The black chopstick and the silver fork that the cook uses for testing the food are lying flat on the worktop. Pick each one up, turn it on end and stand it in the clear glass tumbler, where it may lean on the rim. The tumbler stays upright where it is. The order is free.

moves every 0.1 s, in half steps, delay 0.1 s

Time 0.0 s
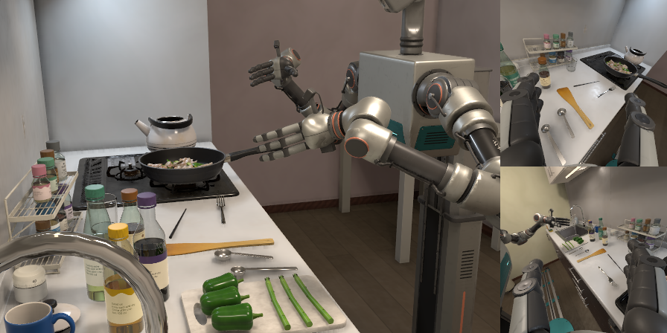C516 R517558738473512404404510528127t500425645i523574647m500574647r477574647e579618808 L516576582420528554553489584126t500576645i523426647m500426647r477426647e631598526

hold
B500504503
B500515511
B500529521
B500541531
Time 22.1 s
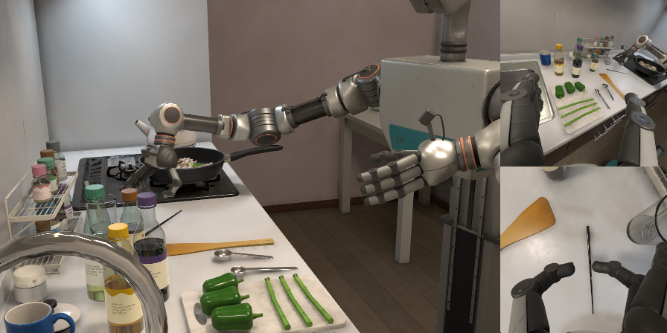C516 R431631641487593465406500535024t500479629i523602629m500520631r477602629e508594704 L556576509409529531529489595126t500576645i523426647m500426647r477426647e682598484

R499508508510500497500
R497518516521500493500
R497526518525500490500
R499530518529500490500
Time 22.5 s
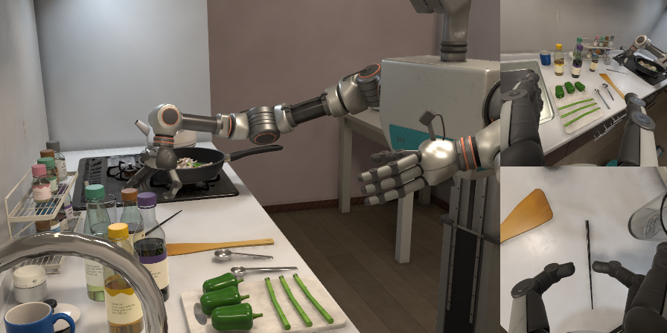C516 R431634643490596474406500535024t500479629i523603629m500520631r477602629e506591700 L556576509409529531529489595126t500576645i523426647m500426647r477426647e682598484

R501534520529500490500
R501540520529502490500
R501552516523500492500
R499564510514500495500
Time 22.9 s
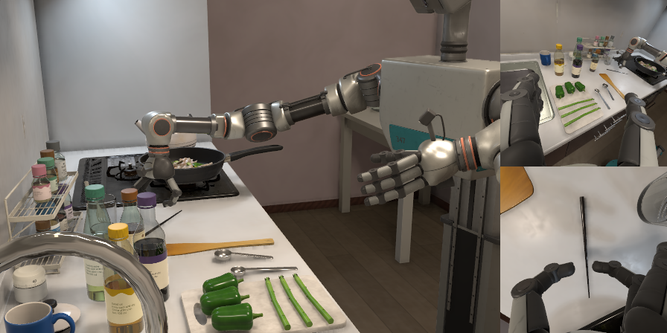C516 R431643648498600495407500536024t500479629i523603629m500520631r477602629e504589692 L556576508409529531529489595126t500576645i523426647m500426647r477426647e682598484

R498560504
R496548500502500500500
R498534500
R498520500
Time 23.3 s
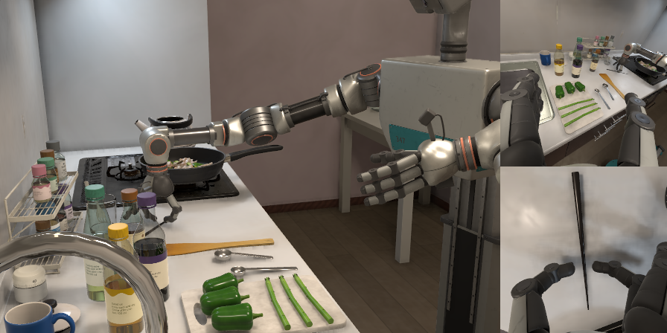C516 R431655649500600500407500536024t500479629i523603629m500520631r477602629e504591688 L556576508409529531529489595126t500576645i523426647m500426647r477426647e682598484

R500508500
hold
R500506500
Rm500501501
Rt500502501m500498501
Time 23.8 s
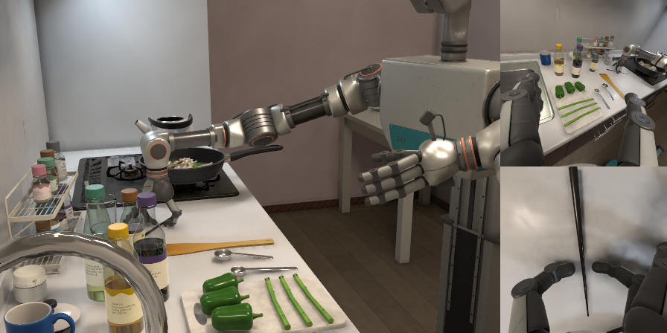C516 R431656649500600500407500536023t500479628i523603629m500519630r477602629e504591688 L557576508409528531529489595126t500576645i523426647m500426647r477426647e682598484

Rt500504501m500496501
hold
Rt500504500m500495500
Rt500503500m500495500
Rt500503500
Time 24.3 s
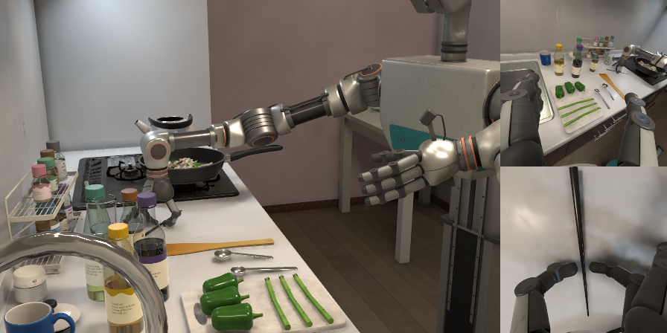C516 R431656649500600500407500536013t500483628i523603629m500514630r477602629e504591688 L557576508409528531529489595126t500576645i523426647m500426647r477426647e682598484

Rm500496501
Rt500503501m500496501
Rt500503501m500496501
Rt500504501m500496501
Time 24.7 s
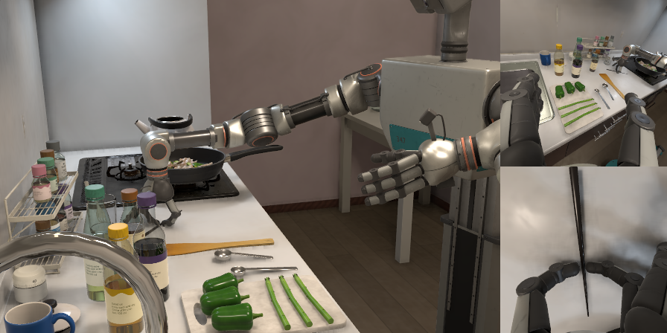C516 R431656649500600500407500536006t500486628i523603629m500509630r477602629e504591688 L557576508409528531529489595126t500576645i523426647m500426647r477426647e682598484

Rt500504501m500496501
Rt500504500m500496500
Rt500500499m500498499
Rt500501498i500496503m500495497r500497503
R500506500i500494505r500494505
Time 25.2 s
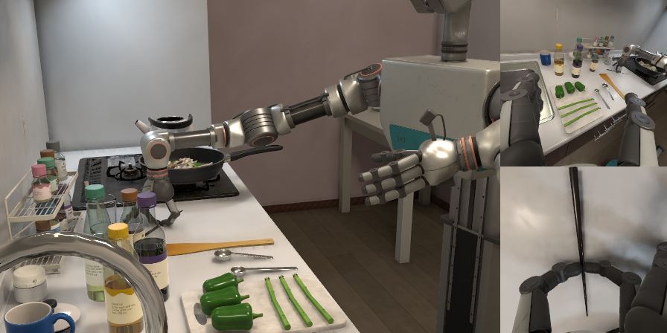C516 R431656649500600500407500536001t500488628i523602630m500507630r477602630e504591688 L557576508409528531529489595126t500576645i523426647m500426647r477426647e682598484

R500496500t500503499i500494505m500495498
R498482500500502500500i500495504r500496503
R490460501498508506500i500494504r500495504e501496512
R482440505495516512500t500504499i500494504m500494497r500495504
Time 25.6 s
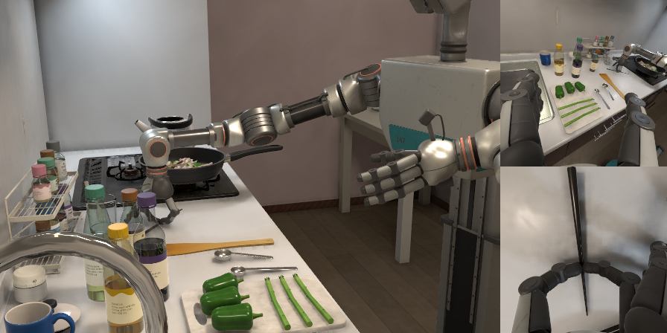C516 R429651649498600499408498538000t500488628i523596635m500506630r477597634e504591690 L556576508409529531529489595126t500576645i523426647m500426647r477426647e682598484

R473434506493522516500t500504498i500494504m500493496r500494504
R468436506491524519500t500505498m500492495r500495503
R464438505491526519500t500505497i500496503m500491494r500496503
R462440503489526519500t500506497i500495503m500490494r500494503
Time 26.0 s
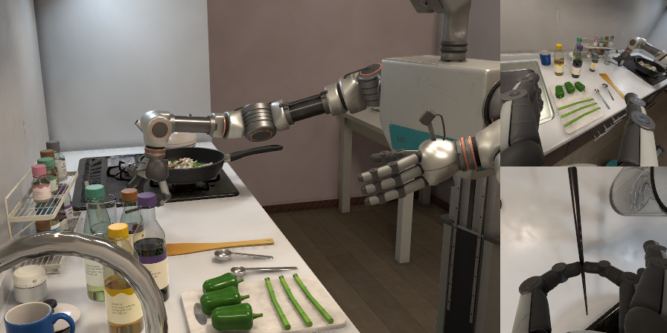C516 R422637650484599495417489555000t500489629i523590638m500506631r477591638e504587695 L556576509409528531529489595126t500576645i523426647m500426647r477426647e682598484

R460444503487526519500i500494503m500489493r500494504
R460446503487526519500i500493504m500488493
R460448501486526521500t500507496m500487492r500494503
R460450501484526521500i500495503r500496502
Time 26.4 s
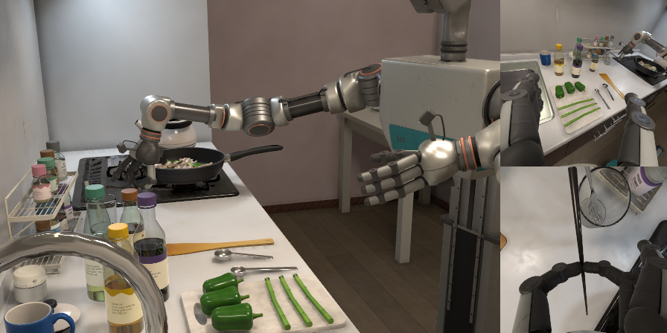C516 R413625651467594490432484572000t500489629i523583642m500506631r477585642e503584697 L556576508409528531529489595126t500576645i523426647m500426647r477426647e682598484

R462452503483526519500
R462454503483524519500i500496502m500487491r500496502
R462456501483524519500e500502500
R464460499483524519500
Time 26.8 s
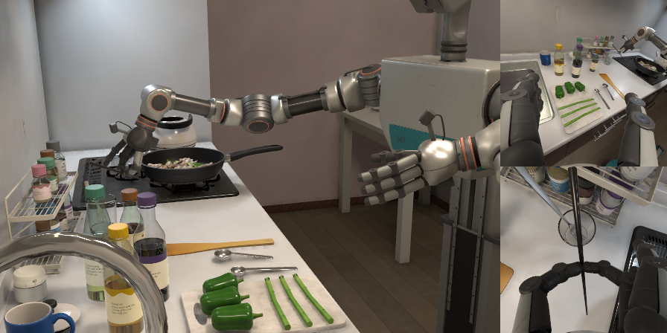C516 R404614651452586485450487586000t500489629i523579644m500506631r477580644e503583698 L556576509409528531529489595126t500576645i523426647m500426647r477426647e682598484

R464464499481524519500
R464464501481522519500
R466468502481522519500
R468472500479522518500
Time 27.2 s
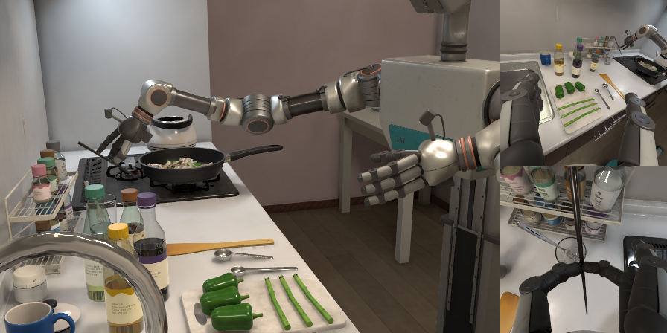C516 R396605651438576483467495594000t500489629i523579645m500506631r477579645e503583698 L556576508409529531529489595126t500576645i523426647m500426647r477426647e682598484

R470476500479522518500
R470478500477520518500
R470480498477520518500
R472486498477520518500
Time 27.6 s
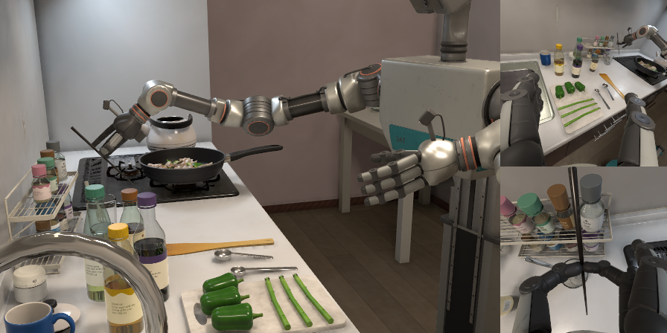C516 R388600651425564481483509598000t500489629i523579645m500506631r477579645e504585698 L556576508409529531529489595126t500576645i523426647m500426647r477426647e682598484

R472492498477520518500
R472498496477518518500
R476502494479514517500
R482506497483512513500
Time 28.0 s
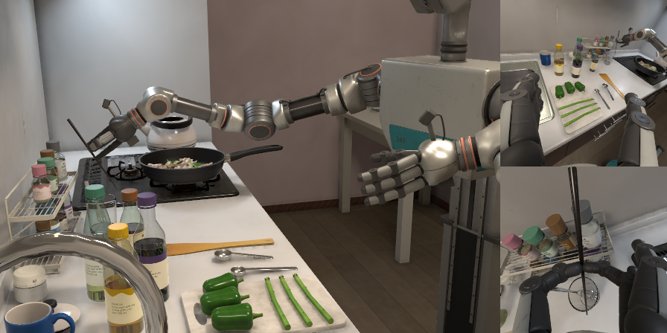C516 R382599650416550482494525597000t500489629i523579645m500506631r477579645e504589697 L556576508409529531529489595126t500576645i523426647m500426647r477426647e682598484

R490506499489508507500
hold
R500500500
hold
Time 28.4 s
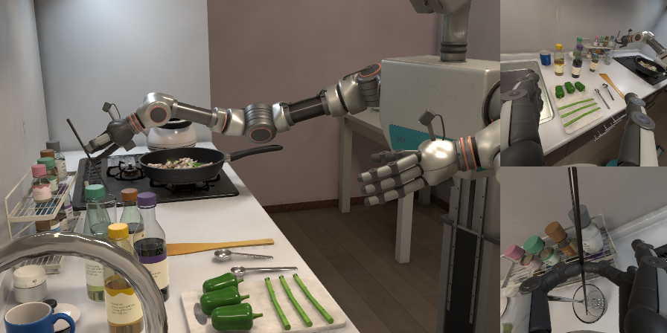C516 R381600650413547483496529596000t500489629i523579645m500506631r477579645e505590696 L556576508409529531529489595126t500576645i523426647m500426647r477426647e682598484

R500504498
R500528498
R500556500502498500500
R500570500
R500574500e511530491
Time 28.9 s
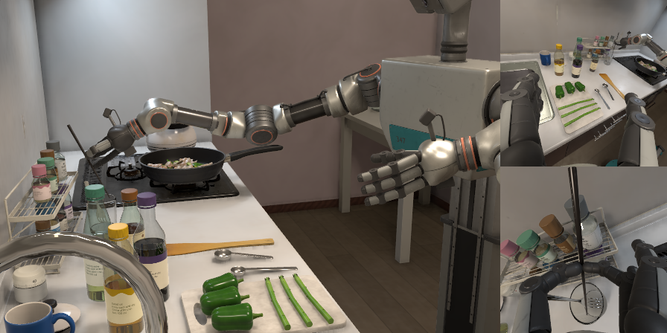C516 R381608650413547482496528596000t500489629i523579645m500506631r477579645e506593696 L556576508409528531529489595126t500576645i523426647m500426647r477426647e682598484

R500570498e511528489
R500562500e507522490
R500544500
R500526500
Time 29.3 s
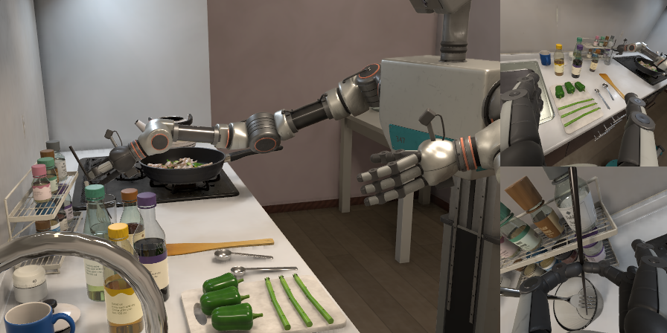C516 R381622650414547482496528596000t500489629i523579645m500506631r477579645e508598694 L556576508409529531529489595126t500576645i523426647m500426647r477426647e682598484

R502512500
R502502500
hold
hold
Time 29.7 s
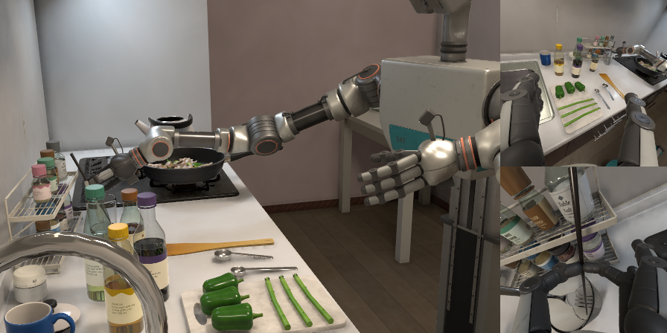C516 R381625650413547482496528596000t500489629i523579645m500506631r477579645e508599694 L556576508409529531529489595126t500576645i523426647m500426647r477426647e682598484

R498500502t500505497m500490493r500499500
Rt500502499m500496498
R498502502t500499500m500501500r500501500
Rt500498500r500501500
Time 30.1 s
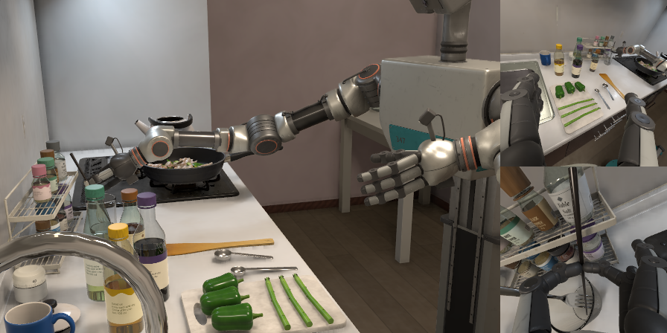C516 R381625650413547482496528596000t500489629i523579645m500506631r477578645e508599694 L556576508409528531529489595126t500576645i523426647m500426647r477426647e682598484

R498502502t500497500m500503500
Rt500496500i500504498m500506500r500504498
Rt500491500i500513493m500511500r500513493
Rt500491501i500516491m500512500r500517489
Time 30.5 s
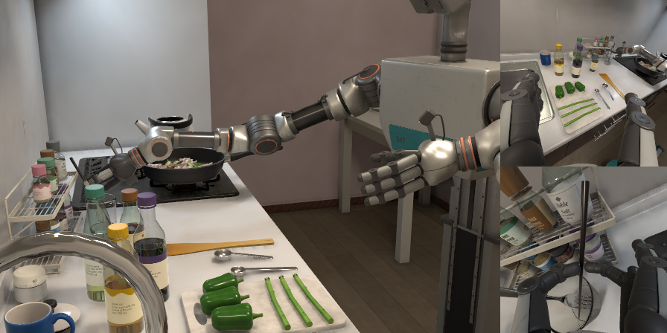C516 R380625650413547482496528596010t500485629i523582643m500511631r477583643e508599694 L556576508409529531529489595126t500576645i523426647m500426647r477426647e682598484

Rt500494500i500516490m500509500r500517489
Ri500512491
Ri500509493r500508494
R502498500t500499500r500504496
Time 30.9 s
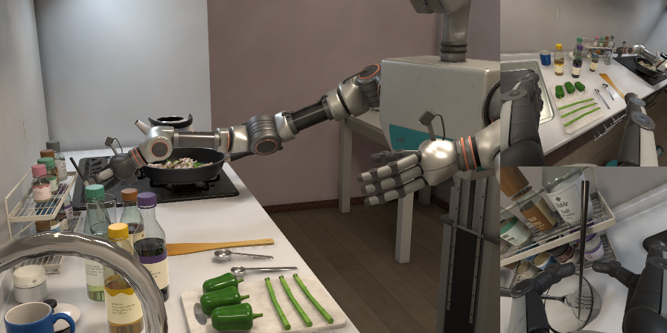C516 R380625650413547482496528596024t500479629i523599632m500520631r477599632e508599694 L556576508409528531529489595126t500576645i523426647m500426647r477426647e682598484

R518490503t500494501m500506500r500503497
R535478509500500498500t500488502i500501499m500511500
R551464512500500494500t500485505m500516506
R561452512501500492500t500484511m500518514r500503498
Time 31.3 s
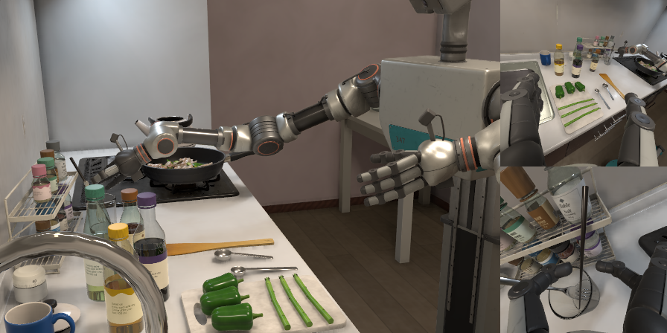C516 R386622651414548483496528596037t500473630i523602630m500527631r477599632e510600698 L556576508409529531529489595126t500576645i523426647m500426647r477426647e682598484

R561444512503500486500t500484514m500514514
R557436510503500482500m500508509r500504496
R552432508504498478500r500502498
R546432507504498474500
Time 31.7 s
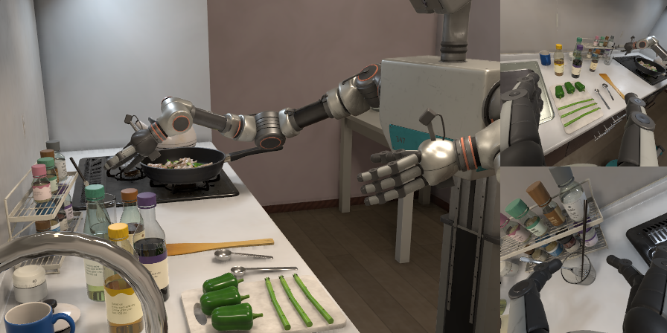C516 R401607654421559484500526597072t500454644i523602630m500544646r477602630e512597711 L556576508409528531529489595126t500576645i523426647m500426647r477426647e682598484

R538442507504500476500
R528454504503500482500
R514474501503498488500
hold
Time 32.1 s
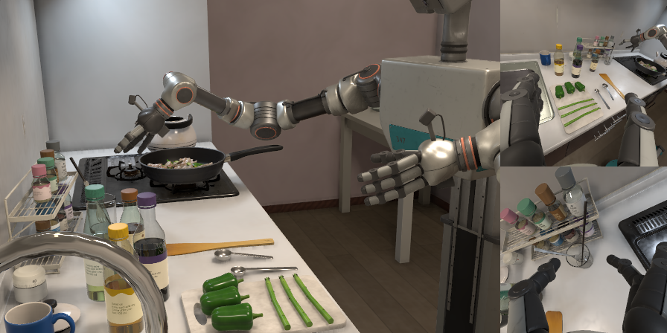C516 R407597655429569485503523597072t500454645i523602630m500544646r477602629e509590711 L556576508409528531529489595126t500576645i523426647m500426647r477426647e682598484

hold
hold
hold
hold
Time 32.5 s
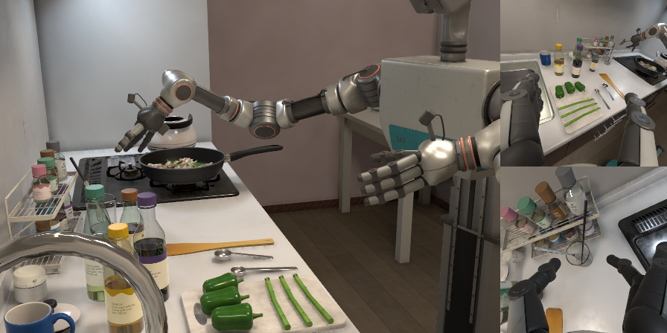C516 R407598655430570485502523597072t500454645i523602630m500544646r477602629e509590711 L556576508409529531529489595126t500576645i523426647m500426647r477426647e682598484

hold
hold
hold
hold
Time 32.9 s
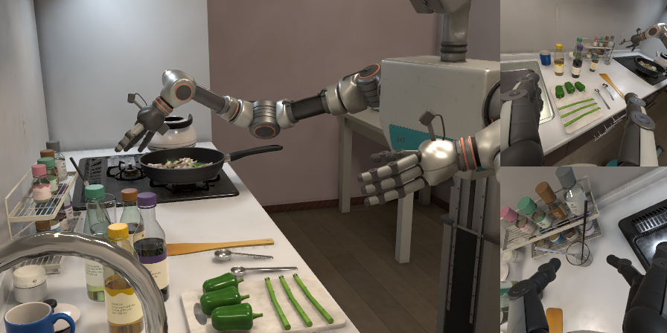C516 R407598655430570485502523597072t500454645i523602630m500544646r477602629e509590711 L556576508409529531529489595126t500576645i523426647m500426647r477426647e682598484

hold
hold
hold
hold
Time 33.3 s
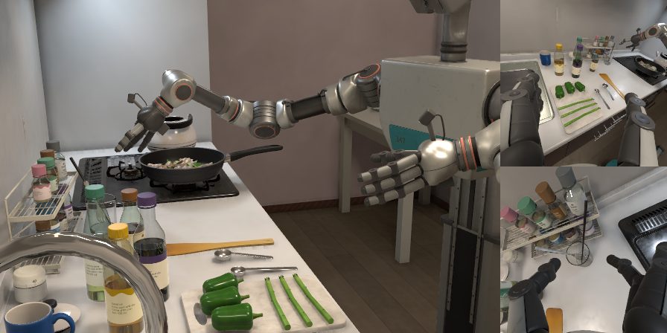C516 R407598655430570485502523597072t500454645i523602630m500544646r477602629e509590711 L556576508409529531529489595126t500576645i523426647m500426647r477426647e682598484

done
